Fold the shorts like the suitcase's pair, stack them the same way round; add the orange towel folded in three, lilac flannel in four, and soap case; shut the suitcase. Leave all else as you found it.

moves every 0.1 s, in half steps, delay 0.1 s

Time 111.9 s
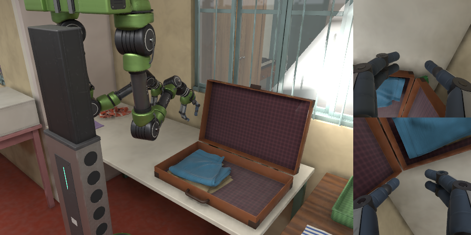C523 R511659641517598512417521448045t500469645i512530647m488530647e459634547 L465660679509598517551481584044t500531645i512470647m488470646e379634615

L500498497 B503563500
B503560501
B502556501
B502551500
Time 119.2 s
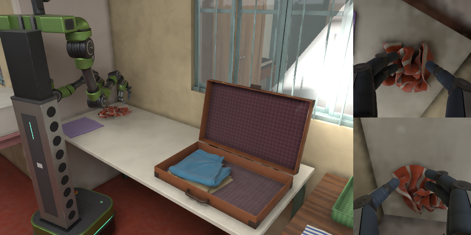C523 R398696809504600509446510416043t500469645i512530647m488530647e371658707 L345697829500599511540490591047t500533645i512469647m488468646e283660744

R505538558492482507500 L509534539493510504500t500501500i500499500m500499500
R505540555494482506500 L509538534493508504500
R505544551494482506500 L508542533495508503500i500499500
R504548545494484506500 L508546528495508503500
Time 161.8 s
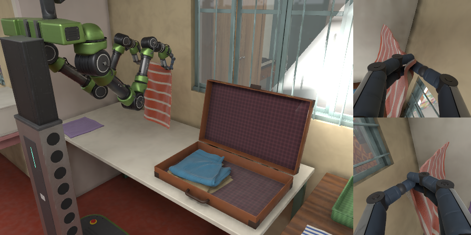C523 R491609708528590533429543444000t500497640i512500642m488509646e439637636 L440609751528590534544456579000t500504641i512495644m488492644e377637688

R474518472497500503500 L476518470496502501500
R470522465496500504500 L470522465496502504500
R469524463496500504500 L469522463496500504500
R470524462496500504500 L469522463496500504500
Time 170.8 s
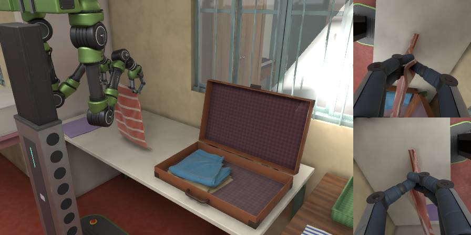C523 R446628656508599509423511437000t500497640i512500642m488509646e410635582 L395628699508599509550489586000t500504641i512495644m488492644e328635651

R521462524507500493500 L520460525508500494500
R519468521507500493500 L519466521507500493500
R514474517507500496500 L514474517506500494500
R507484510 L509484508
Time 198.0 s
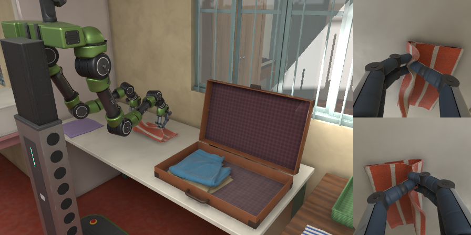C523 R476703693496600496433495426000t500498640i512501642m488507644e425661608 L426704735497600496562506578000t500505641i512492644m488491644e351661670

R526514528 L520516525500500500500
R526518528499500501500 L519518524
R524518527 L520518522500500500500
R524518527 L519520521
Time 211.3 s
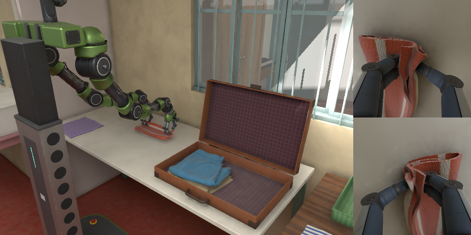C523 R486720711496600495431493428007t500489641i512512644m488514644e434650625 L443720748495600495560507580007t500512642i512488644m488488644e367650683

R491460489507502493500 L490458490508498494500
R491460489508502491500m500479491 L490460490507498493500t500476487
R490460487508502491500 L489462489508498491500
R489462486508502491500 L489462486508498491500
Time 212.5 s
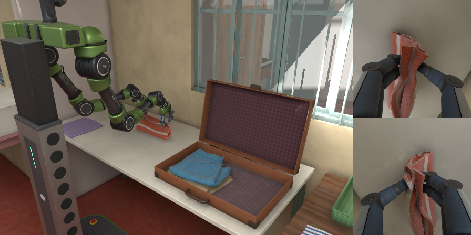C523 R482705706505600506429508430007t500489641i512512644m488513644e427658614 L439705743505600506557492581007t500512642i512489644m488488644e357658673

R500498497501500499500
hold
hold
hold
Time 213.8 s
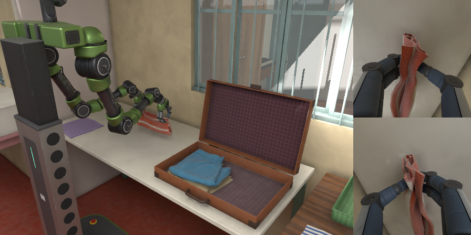C523 R478693702510599511430515430007t500489642i512511644m488513644e423661608 L435693739509599511557486581007t500512642i512489644m488489644e352661669

R476446473507500496500 L476446470506500494500
R474446469507500496500 L474446469506500494500m500519492
R471448466504502496500i500482492 L473448468506500494500i500519492
R470450465504502496500 L470450465506500497500
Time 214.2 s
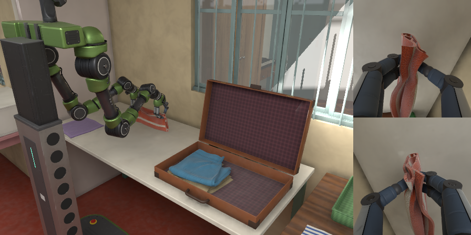C523 R474683696513598514430519431007t500488642i512511644m488513644e420663603 L430683733513598515557481580006t500513643i512489644m488489644e348663665

R469454463504500496500 L469454463504500496500
R467456462504500496500 L467456462504500496500m500519491
R467460462504500496500 L467460462504500496500t500474485
R471466466504500496500t500524487 L471466466506500497500
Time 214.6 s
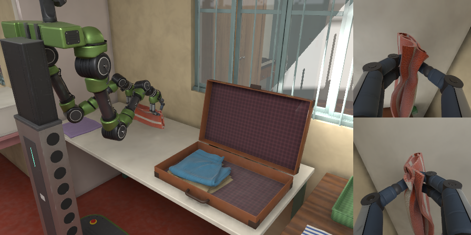C523 R469676691515597517430523432007t500488642i512511644m488513644e417665598 L425676728515597517556477579006t500513643i512489644m488489644e343665661

R479476473 L477476472
R486486483m500479491 L486486483
Ri500482492
hold
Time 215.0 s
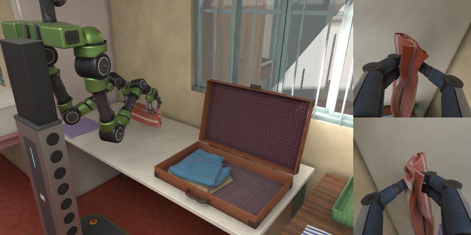C523 R466673687516597518431524432007t500488642i512511644m488513644e416665595 L422673724516597519556476579006t500513643i512490644m488489644e340665659

hold
hold
hold
B500498500
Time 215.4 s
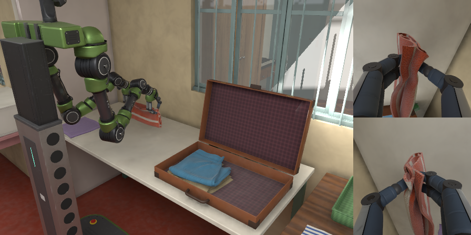C523 R466673687516597518431524432007t500488642i512511644m488513644e416665595 L422673724515597519556476579006t500513643i512489644m488489644e340665659

B499493500
B498487500
B498482500
B498477500
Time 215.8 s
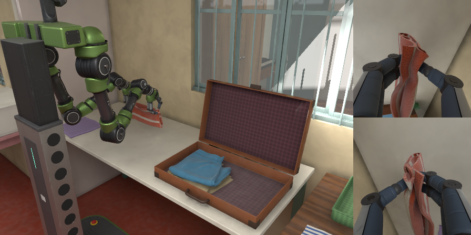C523 R470673683516597518431524432007t500488642i512511644m488513644e419665592 L426673720516597518556476579006t500513643i512489644m488489644e344665656

B497471500
B496465500
B495461500
B495457500
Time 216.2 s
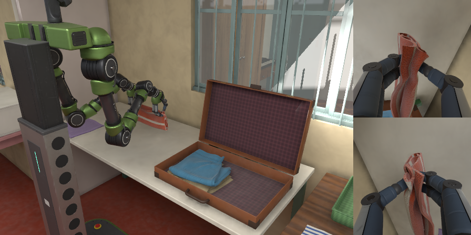C523 R479673673516597518431524432007t500488642i512511644m488513644e429665581 L436673711516597518556476579006t500513643i512489644m488489644e354665645

B495452500
B495448500
B494444500
B493441499
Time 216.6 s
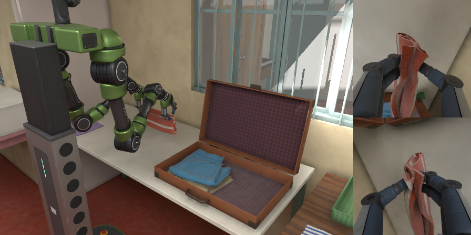C523 R497673655516597518431524432007t500488642i512511644m488513644e444665565 L453673692516597518556476579006t500513643i512489644m488489644e369665629

B493437499
B493435500
B492432500
B492430500
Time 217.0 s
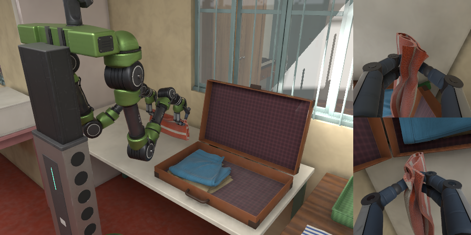C523 R517673633516597518431524432007t500488642i512511644m488513644e464665544 L473673670516597518556476579006t500513643i512489644m488489644e389665608

B492429500
B492428500
B492427500
B492427500
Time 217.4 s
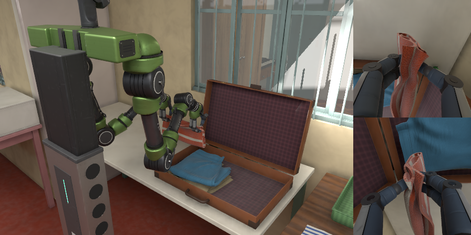C523 R539673610516597518431524432007t500488642i512511644m488513644e485665521 L495673647515597519556476579006t500513643i512489644m488489644e410665585

B492428500
B492428499
B492429499
B492430500
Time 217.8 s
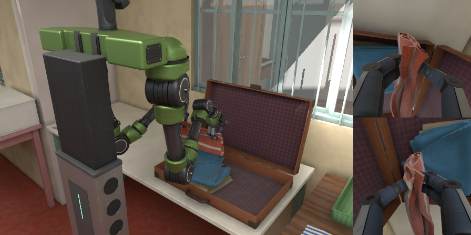C523 R558673590516597518430524432007t500488642i512511644m488513644e507665498 L514673627515597519556476579006t500513643i512489644m488489644e432665562

R499498499 B493433500
B493435500
B493438500
B493441500
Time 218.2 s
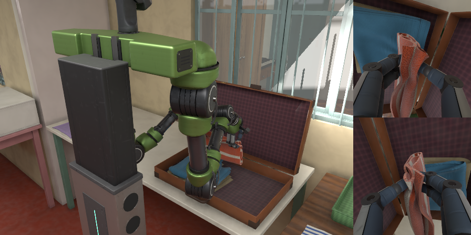C523 R580673566516597518431524432007t500488642i512511644m488513644e527665477 L536673604515597519556476579006t500513643i512489644m488489644e452665541

B494445500
B494448500
B495452500
B495457500
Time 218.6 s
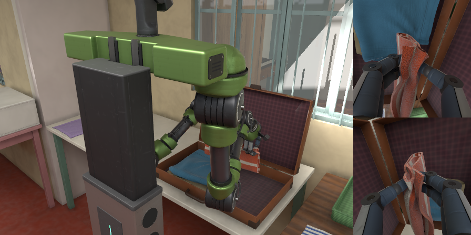C523 R595673550516597518431524432007t500488642i512511644m488513644e543665460 L551673587515597519556476579006t500513643i512489644m488489644e467665524

B496462500
B496467500
B497472500
B498477500
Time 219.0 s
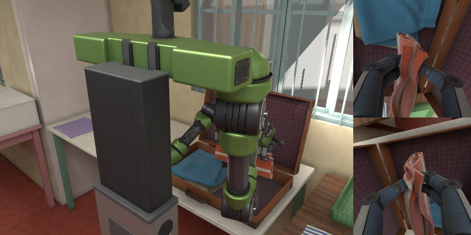C523 R603673541516597518431524432007t500488642i512511644m488513644e553665450 L560673578515597519556476579006t500513643i512489644m488489644e478665514

B498482500
B498488500
B499494500
hold
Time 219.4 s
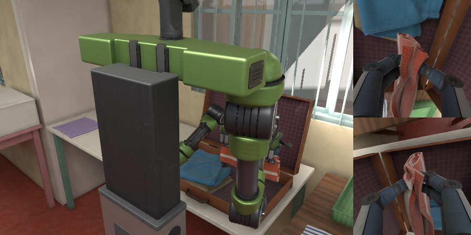C523 R608673537516597518430524432007t500488642i512511644m488513644e557665445 L564673574515597519556476579006t500513643i512489644m488489644e482665509

hold
hold
hold
hold
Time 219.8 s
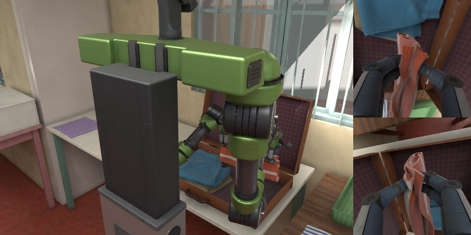C523 R607673537516597518431524432007t500488642i512511644m488513644e557665446 L564673575516597518556476579006t500513643i512489644m488489644e481665509

hold
hold
hold
R493502496 L493502496
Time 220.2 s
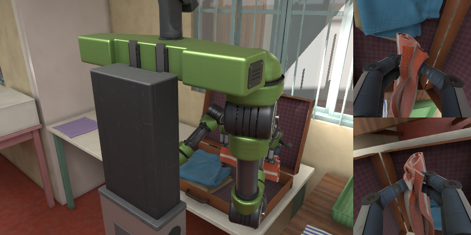C523 R607673537516597518431524432007t500488642i512511644m488513644e557665445 L564673574515597519556476579006t500513643i512489644m488489644e481665509

R490508490 L489508489500500500500
R483514483 L481514482
R479520479499502501500 L477520478499500501500
R477526478 L477526478
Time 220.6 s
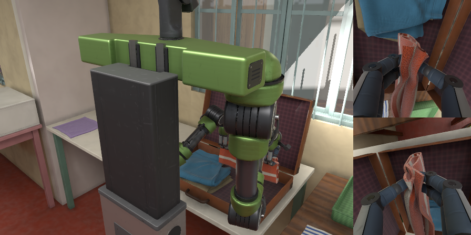C523 R605676535516597518430524432007t500488642i512511644m488513644e555666442 L561676572515597518557476579006t500513643i512489644m488489644e478666507

R479530479500502503500 L477530480499502501500
R481534485499502504500 L481534485499502501500
R486536489 L486536489497502503500
R493540496 L494538494
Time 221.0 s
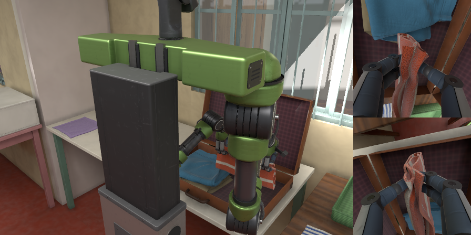C523 R601683532514598516429521433007t500488642i512511644m488513644e553667438 L558682569514598516558479579006t500513643i512489644m488489644e473667504

R500540500 L500540500
R506538506 L504538507
R511536511 L510536513
R513534515 L514534517
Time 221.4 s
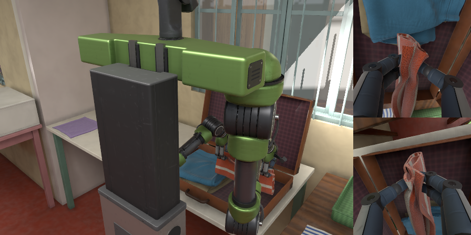C523 R603690534514598516429521433007t500488642i512511644m488513644e552667436 L559690570513598516558479579006t500513643i512489644m488489644e472667504

R516532518 L516532518
R517530520 L517530520
R519528521 L517528520501500499500
R520526522501500499500 L517526522
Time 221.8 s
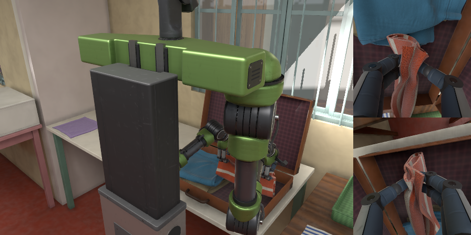C523 R606696537514598516429521433007t500488642i512511644m488513644e554667439 L562695574513598516558479579006t500513643i512489644m488489644e474667505

R520524522 L519524524
R520524522503500497500 L520524525503500497500
R520524522 L520526522
R520526522 L520526522
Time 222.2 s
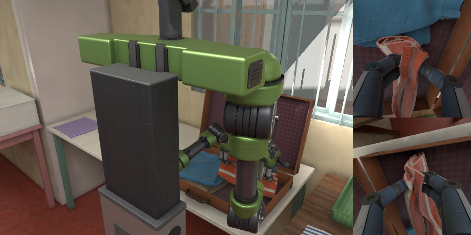C523 R609700541515597517429522433007t500488642i512511644m488513644e555666442 L566700578514598517558478579006t500513643i512489644m488489644e477666507

R519528521 L519526521
R519528524 L519528521501500499500
R519528521501500499500 L519528521
R519528521503500497500 L517528522503500497500
